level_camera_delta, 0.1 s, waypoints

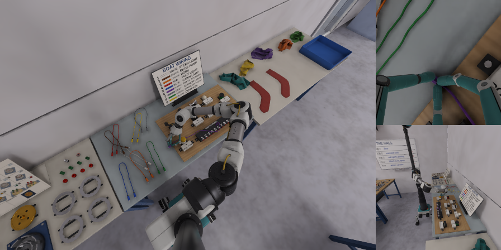R -137 1090 408, -35 89 -31, 66 47 59, 7, tips 0 -13 199, 0 4 198, -12 5 199. Base. Camera 1102, 0 89 46, 100 0 0

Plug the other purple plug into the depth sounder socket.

R500500500500500500501t500500500i494500498m503501499 B500500500
